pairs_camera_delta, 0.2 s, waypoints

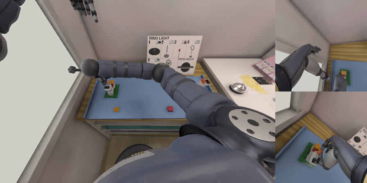R -201 -64 590, 0 59 81, 2 -81 59, 4, tips 18 33 106, 18 59 108, 7 45 63, -10 43 56, -22 42 51. L -198 -325 389, 0 60 80, 56 67 -50, 96, tips 15 12 123, 21 -106 124, 4 -106 125, -13 -107 122, -28 -104 102. Head -24 53. Camera 1429, 0 -60 -80

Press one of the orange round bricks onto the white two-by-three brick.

R: position x=+0 y=+3 z=+4 rotation rx=+0.0 ry=-0.3 rz=+0.0 grip=-4 thumb thumb_x=+0 thumb_y=+7 thumb_z=-3 index index_x=+2 index_y=-10 index_z=-6 middle middle_x=+0 middle_y=-1 middle_z=+1 ring ring_x=+0 ring_y=-1 ring_z=+1 little little_x=+0 little_y=+0 little_z=+0 | L: position x=+0 y=+0 z=+1
